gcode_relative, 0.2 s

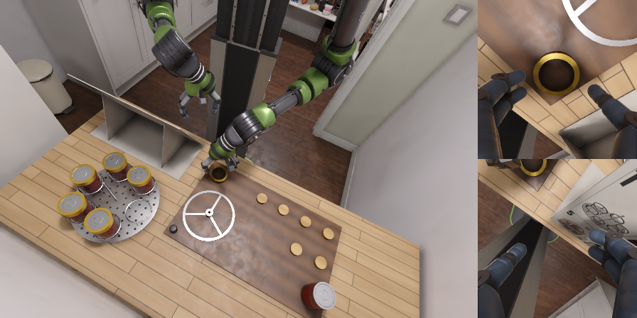R 183 -70 231, 0 0 -100, 53 -85 0, 77, tips 0 -48 146, 12 46 147, -12 46 147. L 276 44 65, 0 0 -100, 57 -82 0, 76, tips 0 47 145, 12 -46 147, -12 -46 147. Base. Camera 703 122 800, -56 -2 -83, -26 95 15

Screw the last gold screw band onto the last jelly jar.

T2 G91 G1 X-0.3 Y0.8 Z-14.2 A0.0 B0.0 C0.0 S76.7
